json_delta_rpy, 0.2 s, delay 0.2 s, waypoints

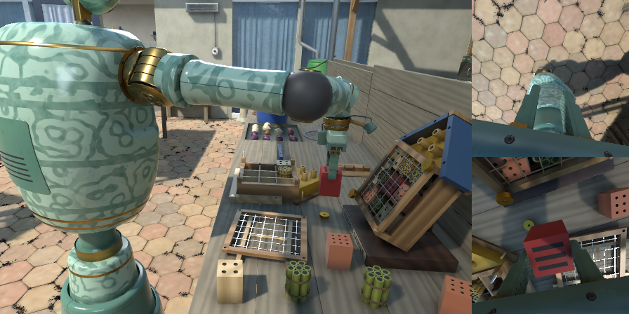R 382 -538 184, 0 -1 -100, -92 -38 1, 52. L 343 330 162, 0 -1 -100, 54 -84 0, 29. Base. Camera -442 -749 514, 79 50 -34, 54 -84 1

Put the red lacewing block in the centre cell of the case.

{"right": {"position": {"x": 48.4, "y": 82.3, "z": 4.7}, "rotation": {"roll": 0.0, "pitch": -0.1, "yaw": 0.0}, "grip": 0.38}, "left": {"position": {"x": 0.9, "y": 0.3, "z": -0.8}}, "base": {"forward": -0.1, "left": -0.3, "turn_left": 0.0}}
